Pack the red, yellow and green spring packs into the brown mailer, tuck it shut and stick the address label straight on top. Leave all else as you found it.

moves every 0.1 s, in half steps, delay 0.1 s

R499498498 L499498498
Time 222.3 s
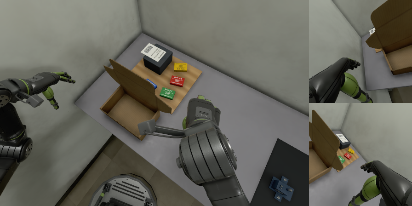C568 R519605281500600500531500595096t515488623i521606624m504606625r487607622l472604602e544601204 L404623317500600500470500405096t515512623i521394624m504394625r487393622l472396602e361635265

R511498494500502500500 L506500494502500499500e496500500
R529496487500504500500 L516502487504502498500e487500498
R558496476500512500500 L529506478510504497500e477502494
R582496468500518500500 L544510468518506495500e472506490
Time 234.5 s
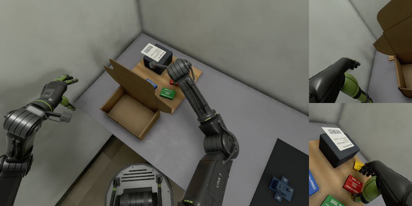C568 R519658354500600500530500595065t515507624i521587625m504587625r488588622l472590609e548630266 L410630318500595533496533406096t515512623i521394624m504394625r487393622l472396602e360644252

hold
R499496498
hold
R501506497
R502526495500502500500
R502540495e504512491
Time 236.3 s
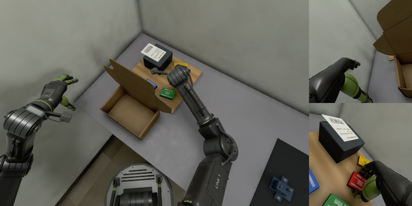C568 R519669354500600500531500595045t516514625i521575626m504575625r488574622l472575609e549634264 L410630318500595533496533406096t515512623i521394624m504394625r487393622l472396602e360644252

R499492498t500519497i500492499m500496500r500498499
R499482498t500517497m500496500r500497499
R501462497501496502500t500518497i500489498m500494499l500498500
R501440493501492502500
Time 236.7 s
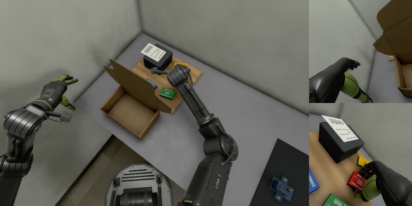C568 R519668354500600500531500595043t516517624i521575626m504575625r487575622l472573609e549633264 L410630318500595533496533406096t515512623i521394624m504394625r487393622l472396602e360644252

R504418478500484500500
R511404456500476500500
R514396436498470501500
R513398423498468501500
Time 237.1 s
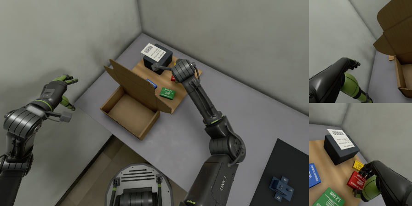C568 R520655351500600500523500597042t516517624i521575625m504575625r487574622l472572609e554628263 L410630318500595533496533406096t515512623i521394624m504394625r487393622l472396602e360644252

R509400414498468501500e552458466
R503406408498468501500
R499410403498468501500
R492416400497468499500
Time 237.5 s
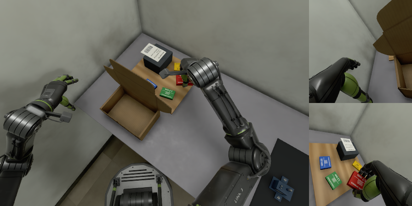C568 R523631332499600499497500600042t516517625i521575625m504575625r487574622l472571609e565620255 L410630318500594533496533406096t515512623i521394624m504394625r487393622l472396602e360644252

R485422395497466499500
R476428390498464501500
R463438391498462501500t499518497
R447452392498460501500e516472483
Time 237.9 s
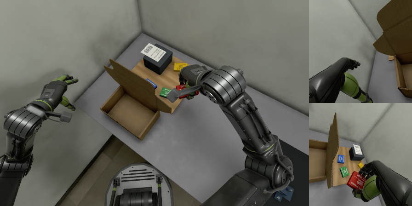C568 R520615310500600499472501596042t516517625i521575625m504575625r487574622l472571609e572613248 L410630318500595533496533406096t515512623i521394624m504394625r487393622l472396602e360644252

R429474400498458501500e511472490
R409498414498456501500
R396526440500458500500
R388548473500464500500
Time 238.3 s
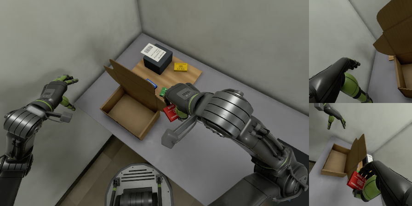C568 R510609291500600499448501586042t515517625i521574625m504575625r487574622l472571609e574609247 L410630318500595533496533406096t515512623i521394624m504394625r487393622l472396602e360644252

R390564502498470501500
R397570523499476503500
R405576539501482502500
R414578552501486502500
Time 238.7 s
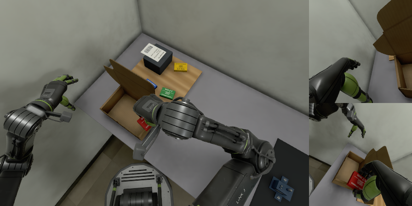C568 R484622288501600499427501568042t515517625i521574625m504575625r487574622l472571609e562617259 L409630319500595533496533406096t515512623i521394624m504394625r487393622l472396602e360644252

R424576561501488502500
R431574566503490501500
R442564562503492501500
R458550549
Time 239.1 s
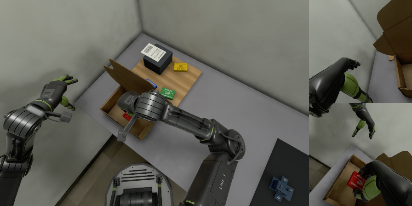C568 R467639300500600499421501561042t515517625i521574625m504575625r487574622l472571609e550627266 L409630318500595533496533406096t515512623i521394624m504394625r487393622l472396602e360644252

R476530531503498501500
R490512515
hold
hold
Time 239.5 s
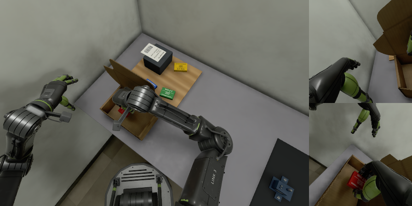C568 R461646308500600500419500559042t515517625i521574625m504575625r487574622l472571609e544631268 L409630318500595533496533406096t515512623i521394624m504394625r487393622l472396602e360644252

hold
R502524499
R504554498
R503574496
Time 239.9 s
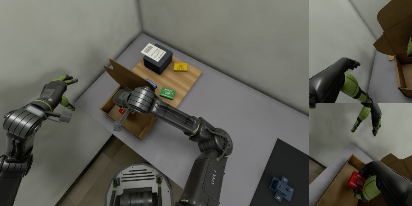C568 R461650308500600500419500559042t515517625i521574625m504575625r487574622l472571609e544632268 L409630318500595533496533406096t515512623i521394624m504394625r487393622l472396602e360644252

R501578497
R501570497
R502556499
R500538500
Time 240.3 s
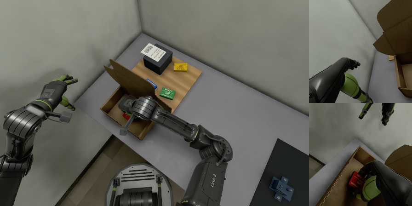C568 R461666308500600500419500559042t515517625i521574625m504575625r487574622l472571609e546639262 L409630318500595533496533406096t515512623i521394624m504394625r487393622l472396602e360644252

R499520498t499514498i499493499m500496499r501498500
R499508498t500505500i500498500m500499500r500499500
Rt500499500i500501500m500501500r500501500l500501500
Rt500497500i500503500m500503500r500503500l500504500
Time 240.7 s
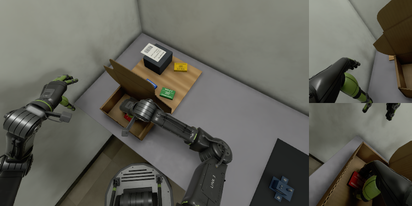C568 R461670308500600500419500559044t515516625i521575625m504575625r487575622l472571609e546641260 L409630318500595533496533406096t515512623i521394624m504394625r487393622l472396602e360644252

Rt500496500i500505500m500505500r500505500l500506500
Rt500495500i500506500m500506500r500507500l500511500
Rt500498500i500504500m500504500r500505500
hold
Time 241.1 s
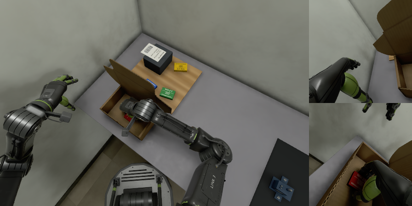C568 R461670308500600500419500559055t515511625i521581625m504581625r487581622l472581610e546641260 L409630318500595533496533406096t515512623i521394624m504394625r487393622l472396602e360644252

hold
hold
R501486497
R501472497t500495500i500506500m500506500r500506500l500506500
R499450498l501504500
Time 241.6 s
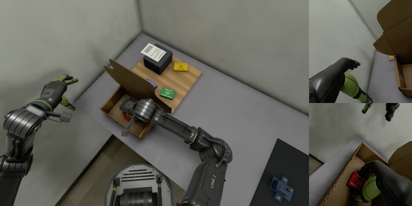C568 R461669308500600500419500559056t515511625i521582625m504582625r487583622l472584609e546641260 L409630318500595533496533406096t515512623i521394624m504394625r487393622l472396602e360644252

R502432495i500504500m500504500l501502500
R515412476498504501500l500501500
R531402456498508501500
R546400442500508500500
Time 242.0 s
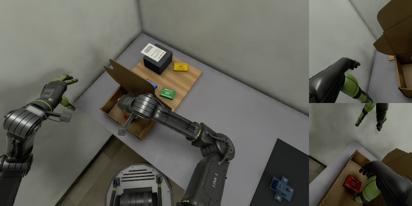C568 R463653305500600500421500561066t515507625i521587626m504587625r487588622l473588610e547636263 L409630319500595533496533406096t515512623i521394624m504394625r487393622l472396602e360644252

R556404434500508500500
R562408433499508498500
R570410436497508499500
R578412443497508499500
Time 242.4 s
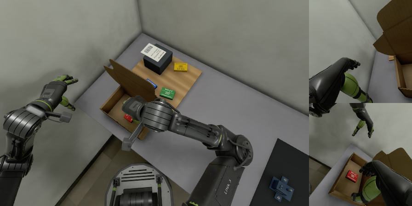C568 R474636293500600501424499565066t515506625i521587626m504587625r487588622l472589609e556626262 L410630318500594533496533406096t515512623i521394624m504394625r487393622l472396602e360644252

R585416451498508501500
R596422467500512500500
R604432488499516498500
R605452524497522499500
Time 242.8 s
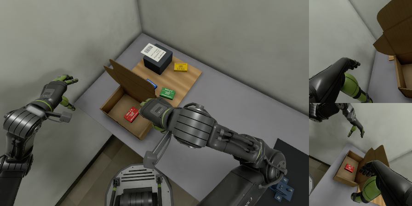C568 R495616284499600501430499571066t515506625i521587626m504587625r487588622l472589609e569615252 L410630318500594533496533406096t515512623i521394624m504394625r487393622l472396602e360644252

R601474558498528501500
R585502584500532500500
R567522600499532498500
R551536609499532498500
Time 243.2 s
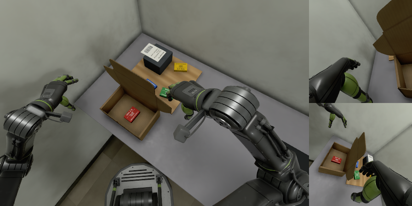C568 R515613297499600500446500584066t515506625i521587626m504587625r487588622l472589609e576611242 L410630318500595533496533406096t515512623i521394624m504394625r487393622l472396602e360644252

R538544611502534499500
R528552612502534499500
R520556611502534499500
R516558611502532499500
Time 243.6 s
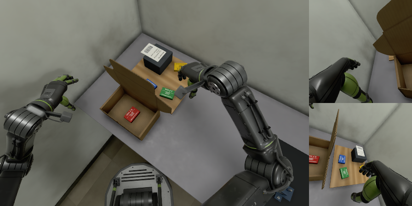C568 R523622319499600499465501594066t515506625i521587626m504587625r487588622l472589609e572615248 L410630318500595533496533406096t515512623i521394624m504394625r487393622l472396602e360644252

R511560610504530498500
R506564610504530498500
R503566609502528499500
R501568608502526499500
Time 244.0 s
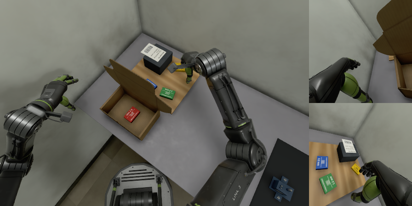C568 R526637345499600499490501599066t515506625i521587626m504587625r487588622l472589609e562620259 L410630318500595533496533406096t515512623i521394624m504394625r487393622l472396602e360644252

R497570606503524496500
R495566598503520496500
R494560587504514498500
R492544565504510498500
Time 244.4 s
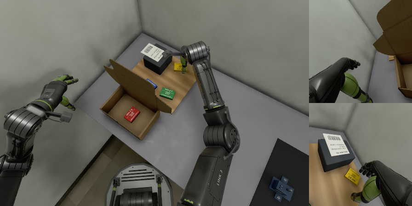C568 R526652367499600498506502600066t515506625i521587626m504587625r487588622l472589609e547622270 L410630319500595533496533406096t515512623i521394624m504394625r487393622l472396602e360644252

R491528543504506498500
R495512521
R497502506
hold
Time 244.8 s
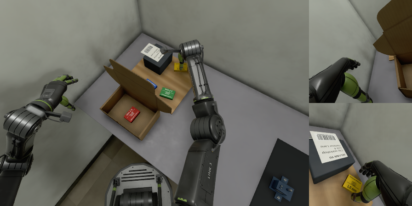C568 R526658375500600500510500600066t515506625i521587626m504587625r487588622l472589609e536620276 L409630318500594533496533406096t515512623i521394624m504394625r487393622l472396602e360644252

hold
R497518495500502500500
R495538491
R496544493
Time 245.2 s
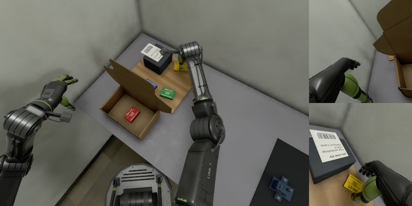C568 R525661375500600500510500599066t515506625i521587626m504587625r487588622l472589609e536621276 L410630318500594533496533406096t515512623i521394624m504394625r487393622l472396602e360644252

R498536496t500503500i500496500m500495500r500495500l500497500e498510496
R498526496l500497500
R501516497t500504500i500496500m500495500r500496500l500499499
R499506498t500503500i500495500m500495500r500495500l499502499
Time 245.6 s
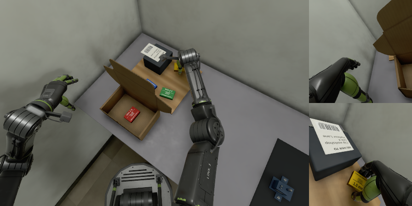C568 R525668375500600500510500599060t515508625i521584626m504583625r487584622l473584611e536624275 L410630318500595533496533406096t515512623i521394624m504394625r487393622l472396602e360644252

Rt500503500i500495500m500495500r500495500l499503498
Rt500503500i500495500m500495500r500495500l499503498
Rt499504500i500495500m500495500r500495500l499508498
Rt499504500i500495500m500495500r500494500
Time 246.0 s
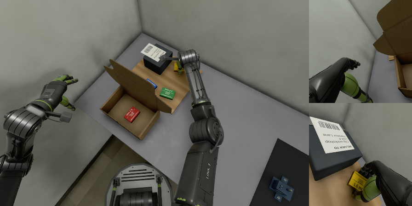C568 R525669375500600500510500599050t515512625i521578626m504577625r487578622l473583611e536624275 L410630318500595533496533406096t515512623i521394624m504394625r487393622l472396602e360644252

Rt500504500i500495500m500495500r500494500
Rt500499500i500494500m500500499r500494500
Rt500504499i500498499m500499499r500498500
R498496496t500513498i500497499m500498499r500498499
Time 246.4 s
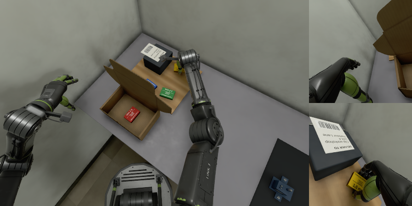C568 R525669375500600500510500599046t515512625i521573626m504574625r487572622l472590609e536624275 L410630318500595533496533406096t515512623i521394624m504394625r487393622l472396602e360644252

R498486496t501520497i500494499m500496500r500498499
R500472496t500519497i500492498m500495499
R499448494502498499500t500518497i500490498m500494499
R497430486500496500500
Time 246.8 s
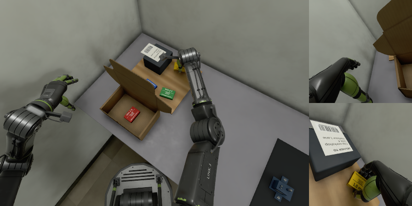C568 R525665374500600500510500599042t516516624i521574625m504573625r487573622l472590609e536624275 L410630318500595533496533406096t515512623i521394624m504394625r487393622l472396602e360644252

R493410465500494500500
R492400438500492500500
R490402417500488500500
R488410405498486501500
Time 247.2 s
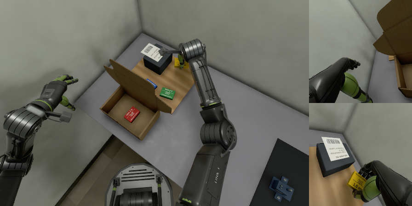C568 R524647365500600501505499600042t516516624i521573625m504573625r487572622l472590609e544621272 L410630318500595533496533406096t515512623i521394624m504394625r487393622l472396602e360644252

R485414399498484501500e557484463
R482420394498484501500e555480462
R482424389498482501500
R481430388498482501500
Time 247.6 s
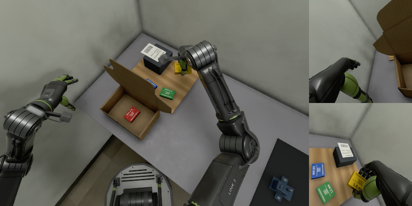C568 R521629344500600501494499600042t516516624i521573625m504573625r487572622l472590609e557618264 L410630318500595533496533406096t515512623i521394624m504394625r487393622l472396602e360644252

R480434386498480501500t499518497
R477438383498478501500
R475442380498476501500
R470448380497474499500e532474467
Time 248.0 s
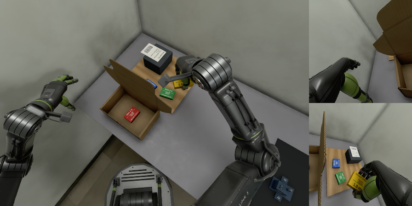C568 R517616320500600501479499598042t515516624i521573625m504573625r487572622l472590609e566615256 L410630318500595533496533406096t515512623i521394624m504394625r487393622l472396602e360644252

R465458378497470499500e536464461
R457468380498466501500e530470464
R441488389498460501500
R423512405498454501500
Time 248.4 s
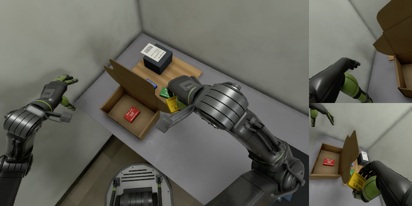C568 R511609298500600501461499592042t515516624i521573625m504573625r487573622l472590609e573608248 L410630318500595533496533406096t515512623i521394624m504394625r487393622l472396602e360644252

R407542445498454501500
R399566485498458501500
R401578518498466501500
R405578539498474501500
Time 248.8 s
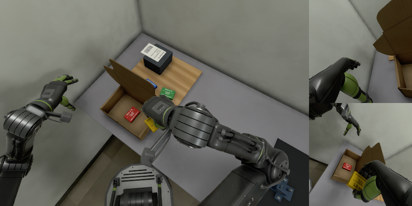C568 R491619286500600500432500573042t515516624i521573625m504573625r487572622l472590609e569613253 L410630318500595533496533406096t515512623i521394624m504394625r487393622l472396602e360644252

R411576554500482500500t498518497m501494498r501497499
R415574561501486502500
R421572564501488502500
R427566563503490501500
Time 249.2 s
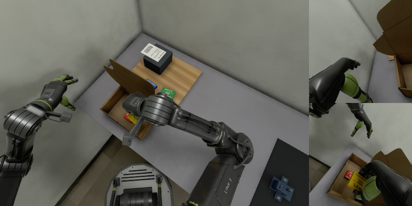C568 R472635297500600499422501563042t514516624i521573625m504573625r488573622l472590609e556624263 L410630318500595533496533406096t515512623i521394624m504394625r487393622l472396602e360644252

R440552554503492501500
R458536540
R480518522
Rt500518497r500498500
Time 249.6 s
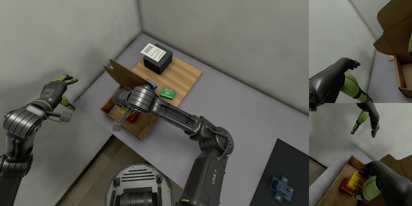C568 R461646308500600500419500559042t514516624i521573625m504573625r488573622l472590609e545630268 L409630318500595533496533406096t515512623i521394624m504394625r487393622l472396602e360644252

hold
hold
R501520497500498500500
R503546496
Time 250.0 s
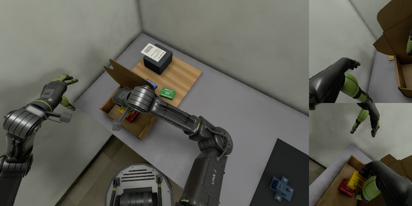C568 R461646308500600500419499559042t514516624i521573625m504573625r488573622l472590609e544631268 L409630318500594533496533406096t515512623i521394624m504394625r487393622l472396602e360644252

R503562496
R504564498t501518497r500496499
R502556499
R501544497
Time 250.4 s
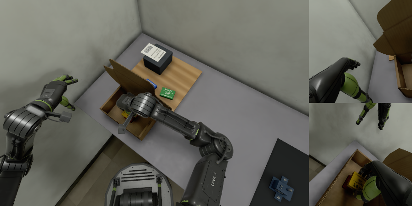C568 R461660308500600500419500559042t515516624i521573625m504573625r488573622l472590609e546636264 L409630318500595533496533406096t515512623i521394624m504394625r487393622l472396602e360644252

R499530498
R499518498t501514498i500493499m500495499r500498500
R499508498t500505500i500498500m500498500r500499500
Rt500499500i500501500m500501500r500501500l500501500
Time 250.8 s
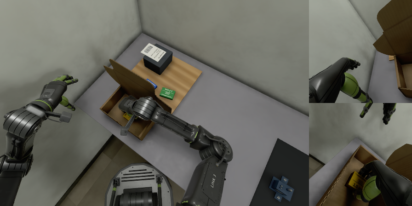C568 R461666308500600500419500559042t515515624i521573625m504573625r487573622l472590609e546640262 L409630318500595533496533406096t515512623i521394624m504394625r487393622l472396602e360644252

Rt499497500i500503500m500503500r500503500l500503499
Rt500496500i500505500m500505500r500505500l500505498
Rt500495500i500507500m500508500r500509500l500503499
Rt500499500m500506500l500499500
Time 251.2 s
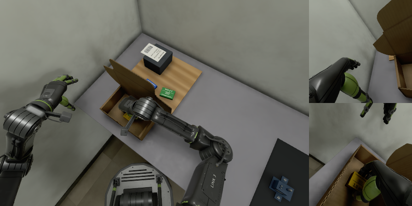C568 R461666308500600500419500559051t515511625i521578625m504577625r487577622l472593608e546640261 L409630318500595533496533406096t515512623i521394624m504394625r487393622l472396602e360644252

Rl500496501
Rl500494501
Rl500494501
hold
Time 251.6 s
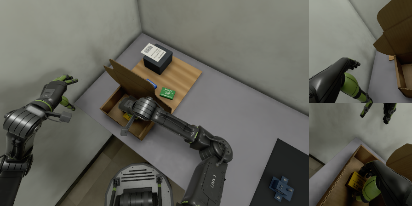C568 R461666308500600500419500559056t515511625i521582625m504582625r487583622l472588609e546640261 L409630318500595533496533406096t515512623i521394624m504394625r487393622l472396602e360644252

hold
R501486497
R501472497t500494500i500507500m500506500r500506500l500505500
R501450497t500484500i500516500m500516500r500515500l500512497
R503430494500502500500r500514500
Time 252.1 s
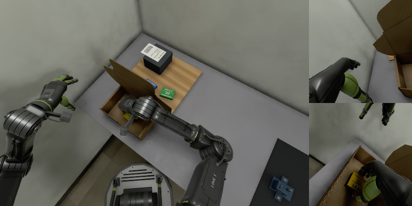C568 R461664308500600500419500559059t515510625i521584625m504584625r487585622l472587609e546639262 L409630318500595533496533406096t515512623i521394624m504394625r487393622l472396602e360644252

R516410475500506500500i500508500l500507497
R531400452500508500500
R546400437500508500500
R556404430500506500500
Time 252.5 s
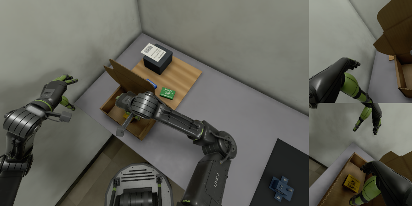C568 R465646303500600500421499561088t515495625i521598626m504598625r487598622l472597606e548631265 L409630319500595533496533406096t515512623i521394624m504394625r487393622l472396602e360644252

R564406428499504498500
R568408432
R576410437497502499500
R583414443
